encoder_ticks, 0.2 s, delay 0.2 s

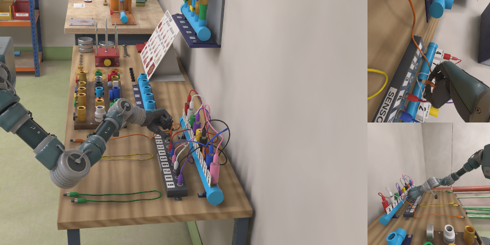R joints 45 23 -60 100 0 -58 -14, 654 5 76, 77 -39 -51, 45 89 0, 1, tips 18 35 107, 18 58 109, 6 45 62, -10 44 56, -22 42 51. Torso joints 647. Base. Camera 369 -1564 915, 18 88 -44, 98 -18 5
2565,2310,1367,3181,2046,1383,1884,1,18,35,107,18,58,109,6,45,62,-10,44,56,-22,42,51,647,0,0,2048

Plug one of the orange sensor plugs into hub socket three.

2547,2311,1368,3177,2012,1388,1901,0,19,49,98,21,43,99,6,46,60,-11,45,54,-22,43,50,647,0,0,2048
